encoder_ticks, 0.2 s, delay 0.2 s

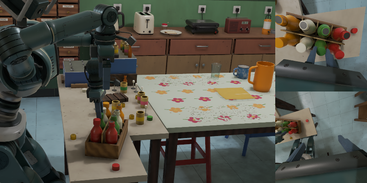R joints 10 118 16 114 -53 100 -151, 306 -371 429, 0 0 -100, 0 -100 0, 110. L joints 89 12 -100 114 -102 80 85, 334 -27 155, 11 -4 -99, -32 -95 0, 29. Torso joints 403. Base. Camera 157 -1558 838, 20 91 -35, 98 -20 5
2165,3395,2227,3347,1446,3189,331,110,3062,2185,911,3349,891,2962,3014,29,403,0,0,2048

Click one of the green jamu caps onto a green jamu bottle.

2165,3395,2226,3348,1446,3189,331,110,3061,2185,910,3349,890,2962,3015,42,403,0,0,2048
